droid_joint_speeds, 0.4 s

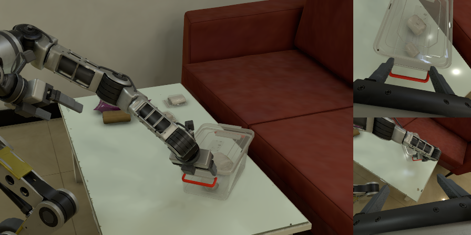R joints 57 33 -37 137 -107 85 -10, 357 -18 810, 34 69 -64, 92 -8 39, 110. L joints 64 13 -73 38 30 -97 -60, 572 311 523, -4 65 -76, 100 7 1, 81. Torso joints 121. Camera 1128 -915 1338, -41 80 -43, 89 45 -2

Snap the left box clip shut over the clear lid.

[0.00, 0.00, 0.00, 0.00, 0.00, 0.00, 0.00, 0.00, 0.00, 0.01, 0.01, 0.01, 0.01, -0.01, 0.00, 0.09, 0.000]
